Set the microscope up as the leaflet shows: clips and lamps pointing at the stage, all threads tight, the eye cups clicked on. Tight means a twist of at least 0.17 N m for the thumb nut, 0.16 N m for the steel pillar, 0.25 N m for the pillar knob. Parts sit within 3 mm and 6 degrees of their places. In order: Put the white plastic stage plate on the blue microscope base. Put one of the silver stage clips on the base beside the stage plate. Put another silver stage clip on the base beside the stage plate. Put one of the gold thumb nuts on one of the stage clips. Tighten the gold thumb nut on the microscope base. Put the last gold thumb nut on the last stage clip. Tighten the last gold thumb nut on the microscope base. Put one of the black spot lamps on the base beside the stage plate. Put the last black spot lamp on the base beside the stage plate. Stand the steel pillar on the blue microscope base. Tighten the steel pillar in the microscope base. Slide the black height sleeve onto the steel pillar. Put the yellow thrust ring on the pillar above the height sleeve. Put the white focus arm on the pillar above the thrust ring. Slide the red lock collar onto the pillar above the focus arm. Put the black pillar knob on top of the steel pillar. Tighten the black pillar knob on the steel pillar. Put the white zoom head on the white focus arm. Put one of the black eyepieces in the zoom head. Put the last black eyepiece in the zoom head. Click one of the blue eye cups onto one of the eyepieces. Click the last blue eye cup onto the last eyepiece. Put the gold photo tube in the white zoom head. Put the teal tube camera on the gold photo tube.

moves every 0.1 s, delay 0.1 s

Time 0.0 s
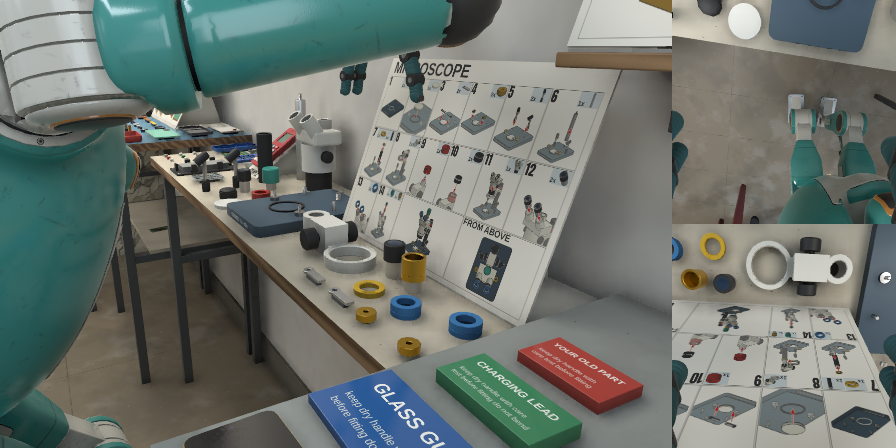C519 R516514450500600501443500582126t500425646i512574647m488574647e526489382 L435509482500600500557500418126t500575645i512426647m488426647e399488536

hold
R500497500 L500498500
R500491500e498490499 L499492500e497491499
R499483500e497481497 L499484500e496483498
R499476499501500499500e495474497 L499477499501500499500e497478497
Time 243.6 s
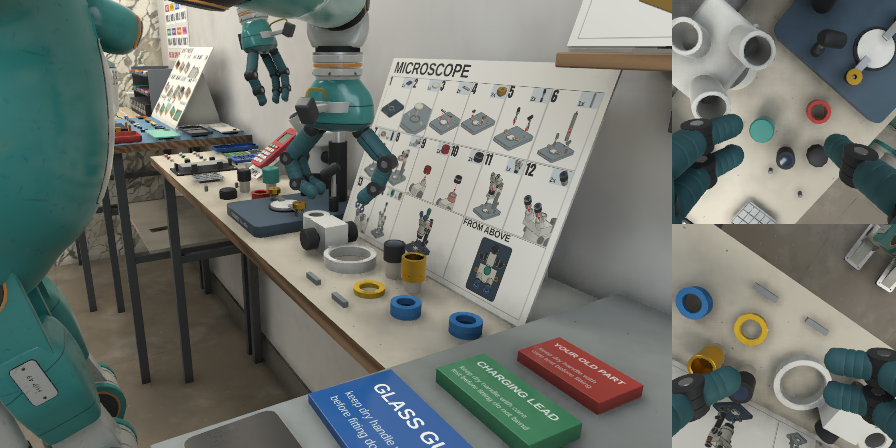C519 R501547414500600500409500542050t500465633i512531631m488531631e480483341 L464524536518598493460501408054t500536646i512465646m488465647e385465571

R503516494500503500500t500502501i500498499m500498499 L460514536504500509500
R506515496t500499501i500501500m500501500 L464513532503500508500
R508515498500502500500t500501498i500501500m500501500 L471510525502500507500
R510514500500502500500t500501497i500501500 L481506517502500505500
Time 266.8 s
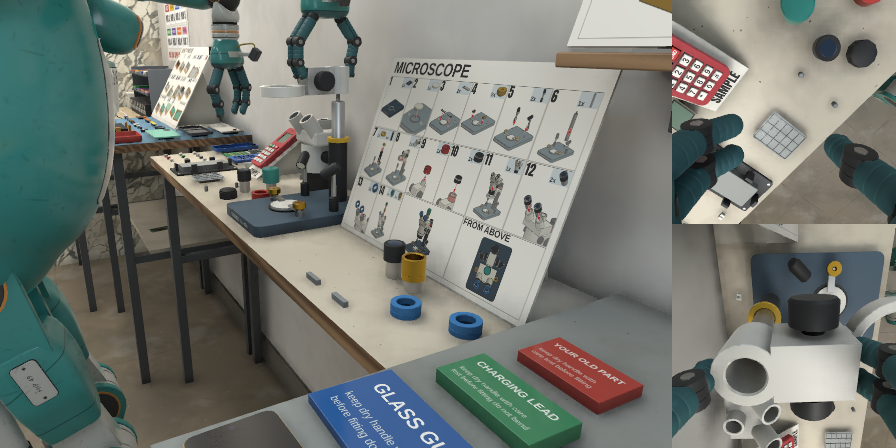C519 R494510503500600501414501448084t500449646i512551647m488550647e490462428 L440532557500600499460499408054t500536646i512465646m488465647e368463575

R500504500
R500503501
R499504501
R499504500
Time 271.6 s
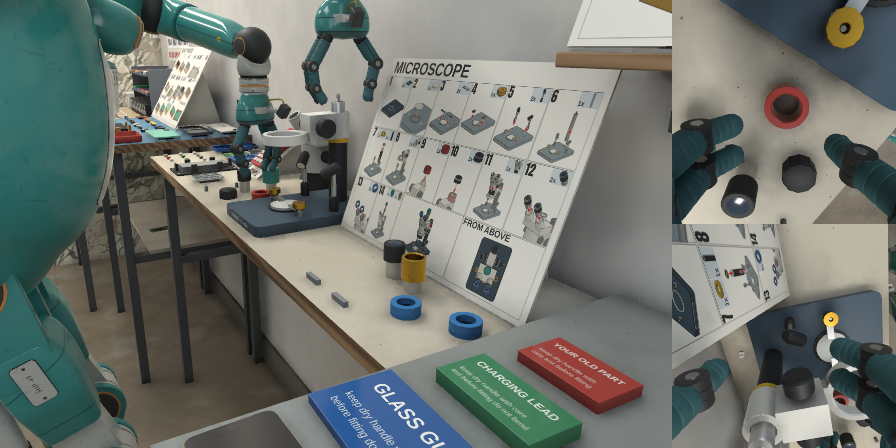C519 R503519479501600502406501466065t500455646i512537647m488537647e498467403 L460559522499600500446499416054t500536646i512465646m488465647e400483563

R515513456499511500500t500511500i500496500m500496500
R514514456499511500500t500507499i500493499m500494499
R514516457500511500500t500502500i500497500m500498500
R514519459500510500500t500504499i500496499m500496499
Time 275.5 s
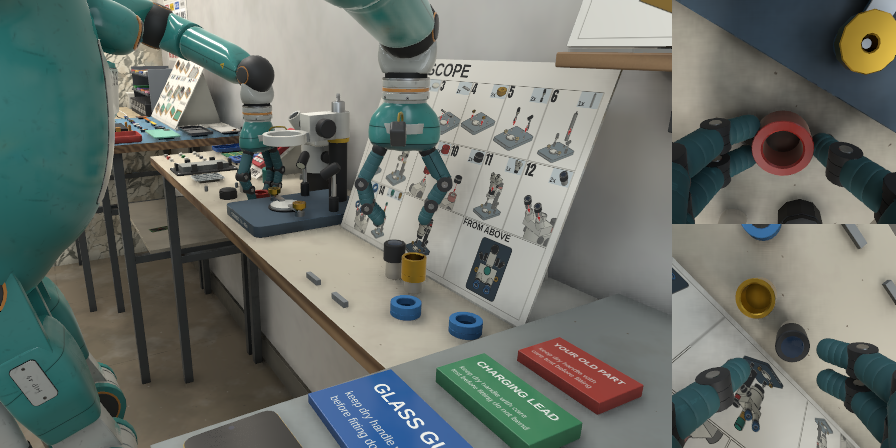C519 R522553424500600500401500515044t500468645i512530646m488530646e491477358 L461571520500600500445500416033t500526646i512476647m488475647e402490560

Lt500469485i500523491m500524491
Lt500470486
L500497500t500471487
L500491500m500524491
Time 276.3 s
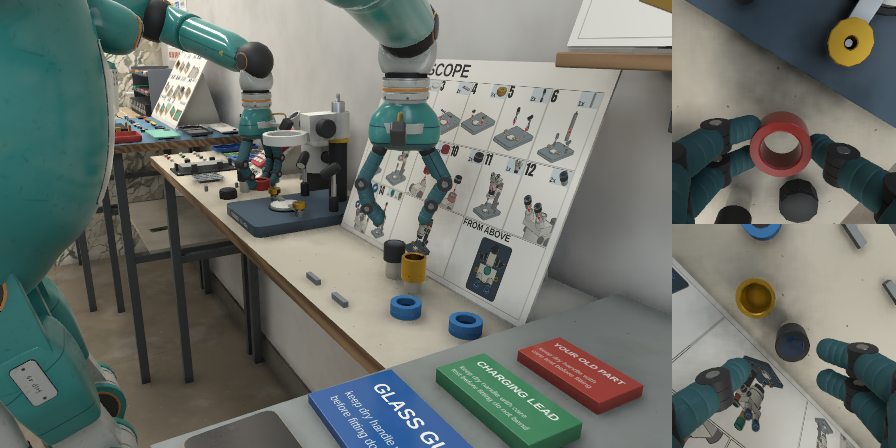C519 R522553424500600500401500515044t500468645i512530646m488530646e491478358 L461563520500600500445500416030t500523644i512477646m488476646e401486561

L500490500
L500495500
hold
hold
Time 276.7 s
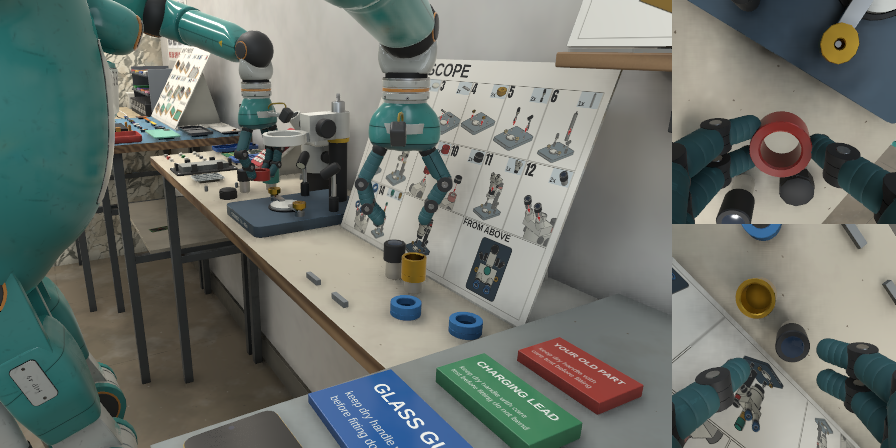C519 R522553424500600500401500515044t500468645i512530646m488530646e491477358 L461560520500600500445500416030t500523644i512477646m488476646e401484562

L502492499
L504483498
L507470498
L509460497
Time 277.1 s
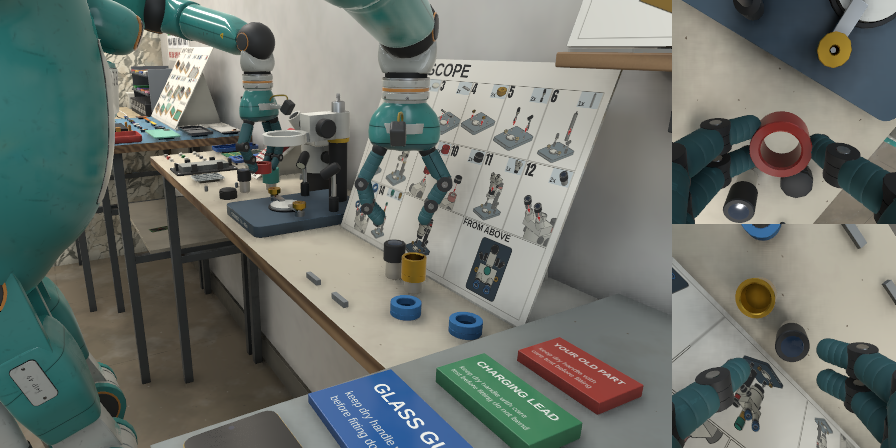C519 R522553424500600500401500515044t500468645i512530646m488530646e491477358 L462554520500600500445500416030t500523644i512477646m488476646e402482562

L511452496
L512448496501500500500
L512446496
L513446495
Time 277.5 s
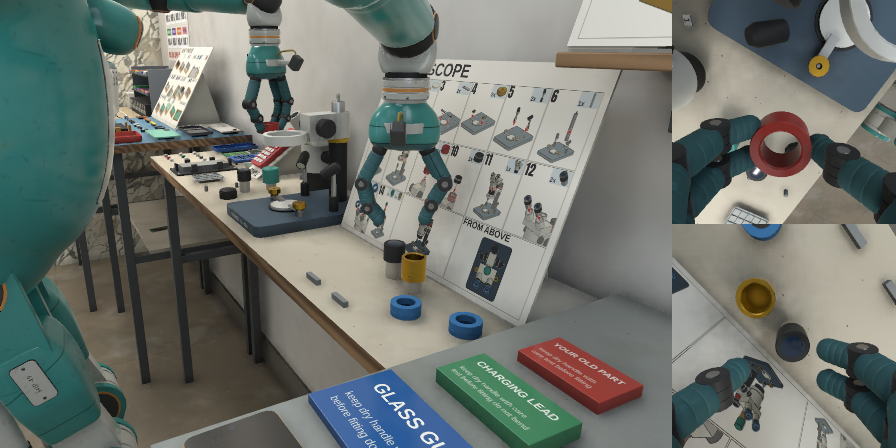C519 R522553424500600500401500515044t500468645i512530646m488530646e491477358 L467532518501600500445501416030t500523644i512477646m488476646e405472561

L519450493
L526456490
L537471485501500500500
R500500500 L546488482501500499500
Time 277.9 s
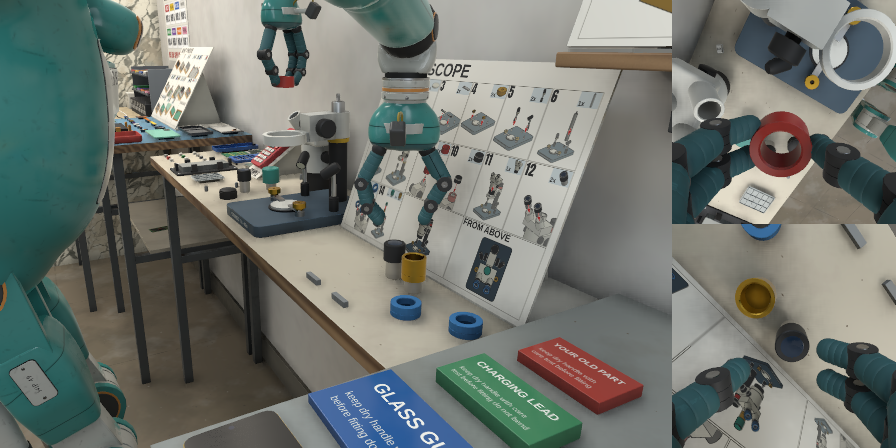C519 R522553424500600500401500515044t500468645i512530646m488530646e491478358 L476511514500600500445500416030t500523644i512477646m488476646e412461555

L547500482
L540505484501500499500
L529506488
L519504493501500498500
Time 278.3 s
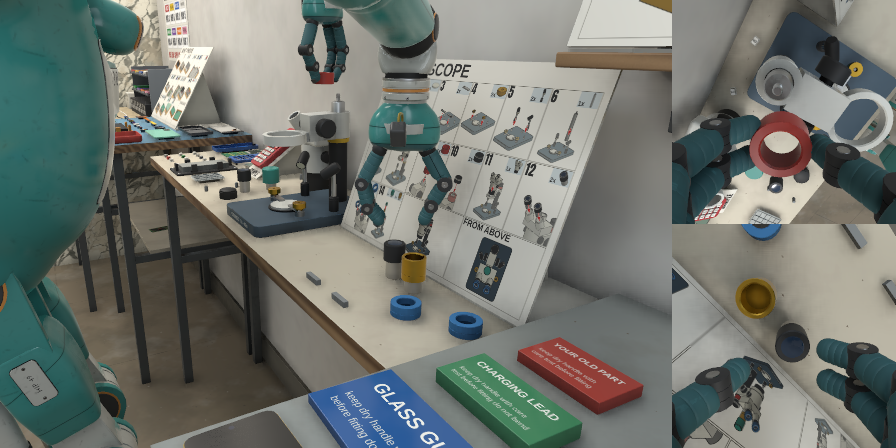C519 R522553424500600500401500515044t500468645i512530646m488530646e491478358 L495511507500600501445501417030t500523644i512477646m488476646e426460539

L509502497
L503501500
hold
hold
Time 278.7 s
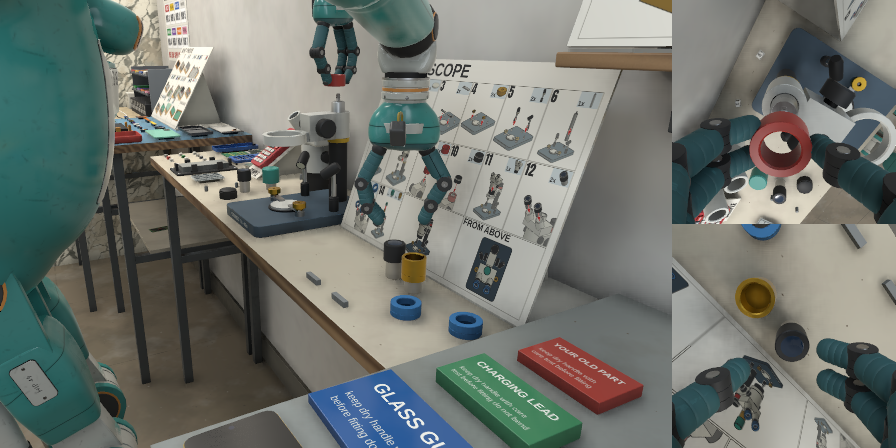C519 R522553424500600500401500515044t500468645i512530646m488530646e491477358 L499512506502600502445502416030t500523644i512477646m488476646e429460534

L501506498
L503511496
L504513496t500472488i500524491
L504512498
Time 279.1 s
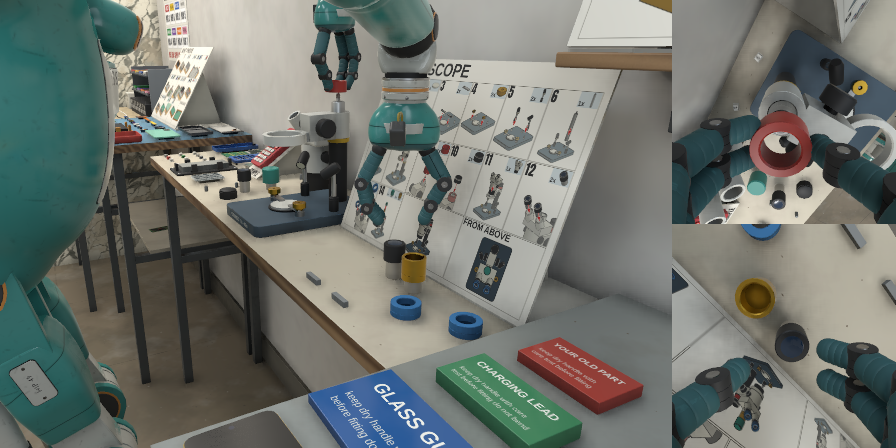C519 R522553424500600500401500515044t500468645i512530646m488530646e491478358 L500515504502600502445502417030t500523644i512477646m488476646e430461533

L502509499
L500506499
L500505500
L500505500
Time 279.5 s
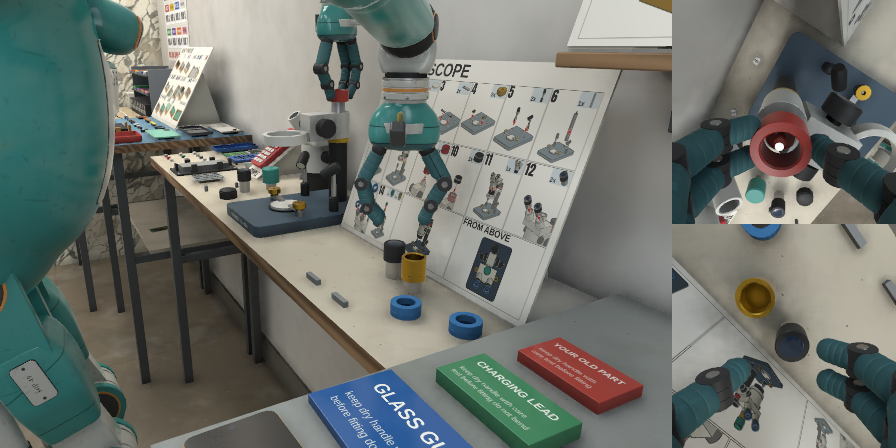C519 R522553424500600500401500515044t500468645i512530646m488530646e491477358 L500519504502600502445502416030t500523644i512477646m488476646e430463532

L500504500
L500504500
hold
hold
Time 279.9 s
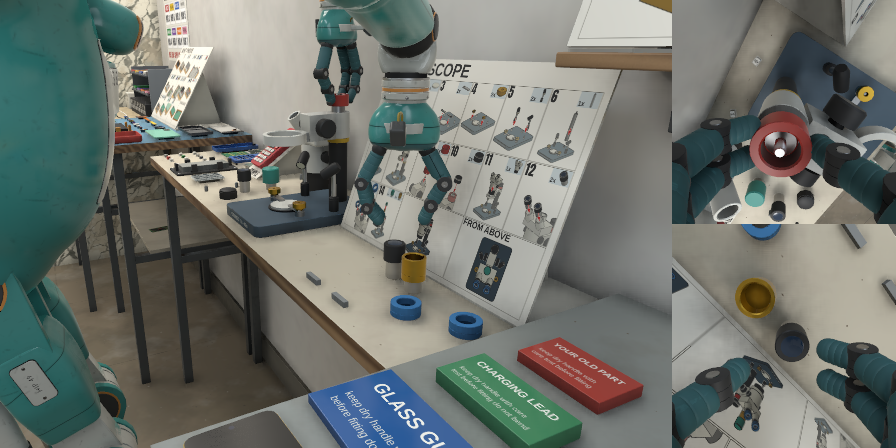C519 R522553424500600500401500515044t500468645i512530646m488530646e491477358 L500521504502600502445503416030t500523644i512477646m488476646e430464532

hold
L500502500
L500505500
L499506499
L499505499
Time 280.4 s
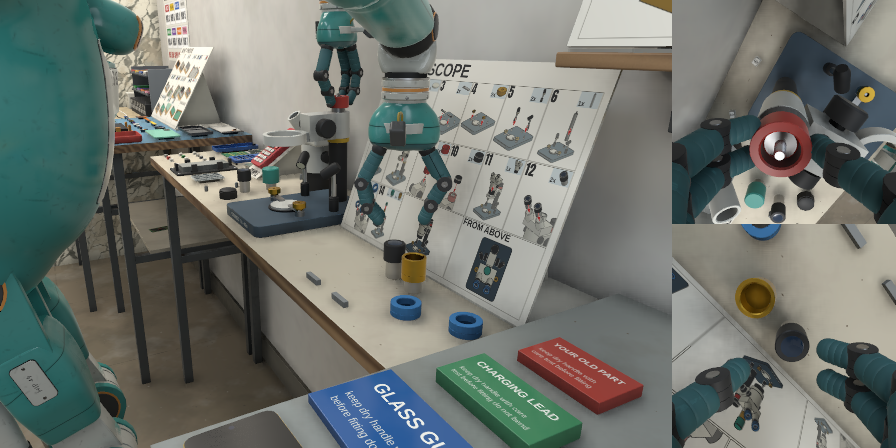C519 R522553424500600500401500515044t500468645i512530646m488530646e491477358 L500522504502600502445503416030t500523644i512477646m488476646e430465532

L500505500
L500505500
hold
hold
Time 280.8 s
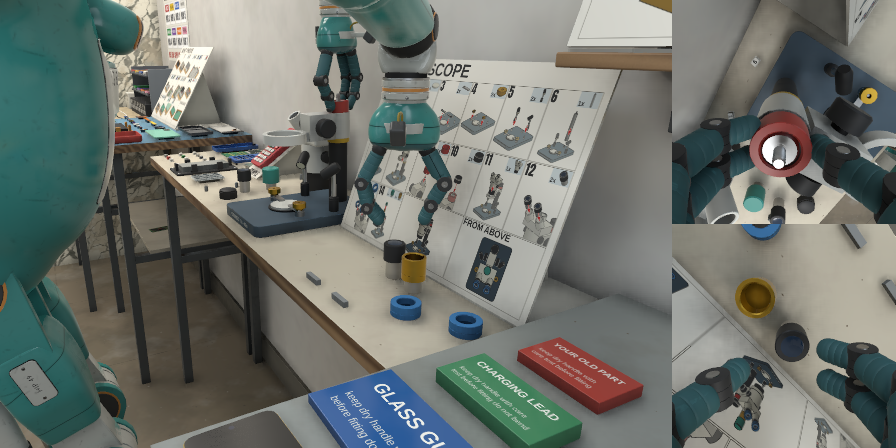C519 R522553424500600500401500515044t500468645i512530646m488530646e491477358 L500523504502600502445503416030t500523644i512477646m488476646e430466532

hold
L500501499t500479492i500519493m500519494
Lt500493498i500507498m500507498
Lt500501500i500499500m500499500
Lt500502500i500498500m500498500
Lt500503500i500497500m500497500
L500500500t500504500i500497500m500497500
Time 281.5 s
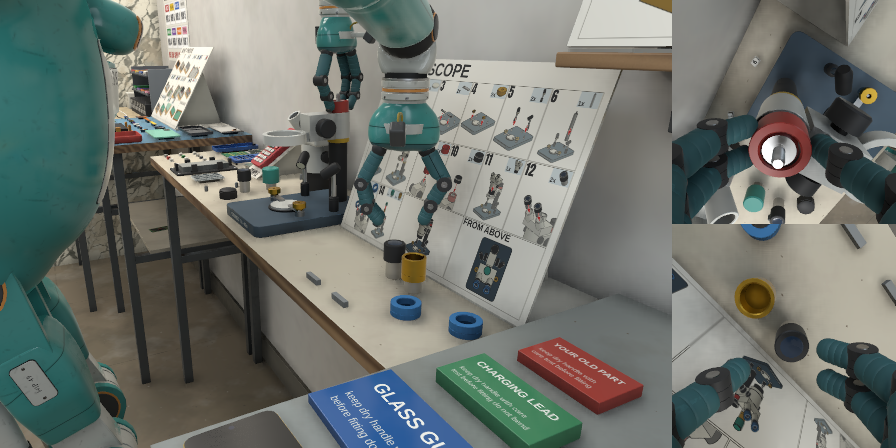C519 R522553424500600500401500515044t500468645i512530646m488530646e491478358 L500524504502600502445503416035t500525645i512474646m488473646e430466532

L500500500t500511500i500489500m500490500
Lt500510501i500490500m500490500
Li500493500m500493500
Lm500498500
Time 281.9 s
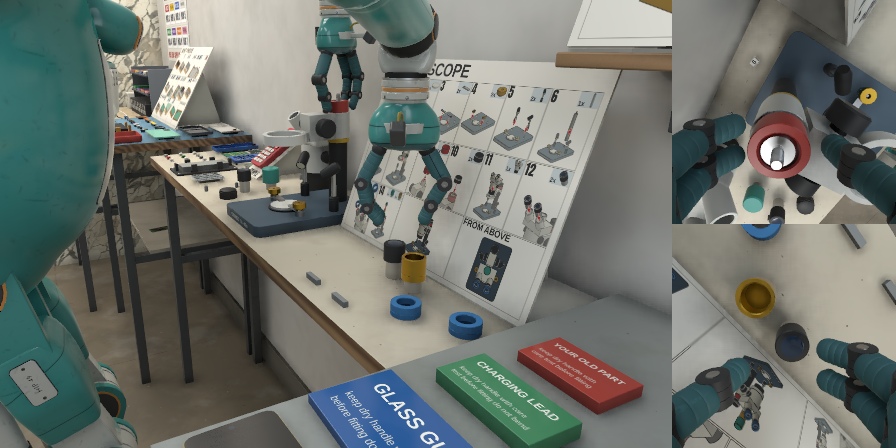C519 R522553424500600500401500515044t500468645i512530646m488530646e491477358 L500524504502600502445503417053t500535645i512465646m488465646e430466532

hold
hold
L500491500
L499483501t500498500i500502500m500503500
L493478503500496500500t500494499i500504500m500504500
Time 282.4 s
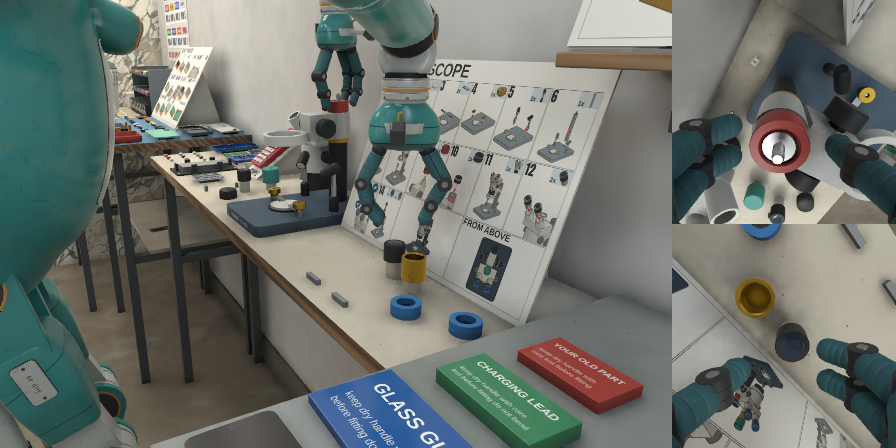C519 R522553424500600500401500515044t500468645i512530646m488530646e491478358 L500521504502600502445503417055t500537646i512464646m488464646e430465532

L483479507499489500500t500498500i500502500m500503500
L467491514499479500500t500493499i500505500m500505500
L453506519499470501500t500501500i500500501m500501500
L446514521499465501500i500499500e463502544
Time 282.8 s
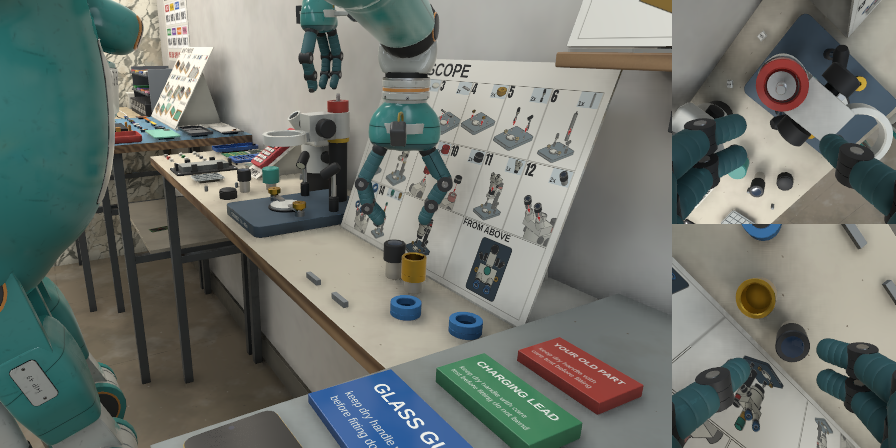C519 R522553424500600500401500515044t500468645i512530646m488530646e491477358 L490515508502600502466502406046t500531645i512468646m488468647e425461541

L446515521499465501500i500499500
L447520521499466501500m500499500
L450527520499466502500
L456535517499469501500
